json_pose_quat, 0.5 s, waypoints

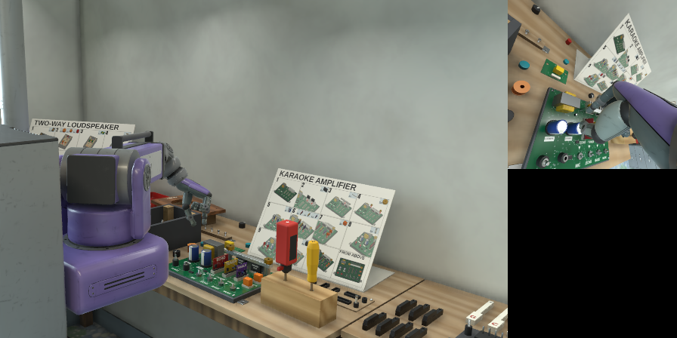R 525 244 141, -13 -24 -96, 89 -45 -1, 0, tips 20 31 123, 21 64 123, 6 29 74, -8 26 70, -18 29 63. Base. Camera -557 -982 646, 72 67 -21, 69 -73 3
{"arm": {"position": [0.525, 0.244, 0.141], "rotation": [0.070, 0.844, 0.518, -0.121], "gripper": 0.000, "thumb": [0.020, 0.031, 0.123], "index": [0.021, 0.064, 0.123], "middle": [0.006, 0.029, 0.074], "ring": [-0.008, 0.026, 0.070], "little": [-0.018, 0.029, 0.063]}, "base": [0.000, 0.000, 0.000]}

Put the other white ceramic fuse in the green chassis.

{"arm": {"position": [0.640, 0.079, 0.159], "rotation": [0.101, 0.701, 0.699, -0.104], "ring": [-0.008, 0.026, 0.068], "little": [-0.017, 0.029, 0.065]}}
